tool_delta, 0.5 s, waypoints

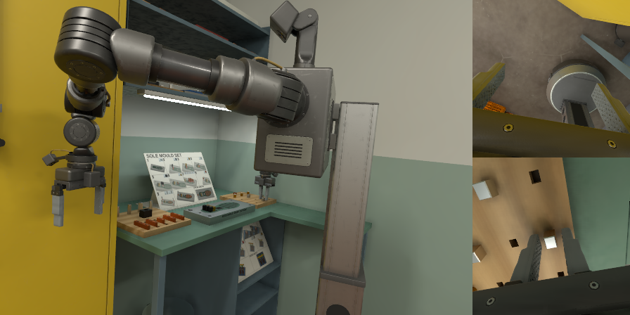R 185 368 1697, 0 100 0, 81 0 -58, 27. L -374 239 738, 0 100 0, 33 0 94, 110. Base. Camera 409, 1 9 100, 100 -8 0

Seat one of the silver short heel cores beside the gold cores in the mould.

R500500499500502500473 L500500500500500500500 B500500500
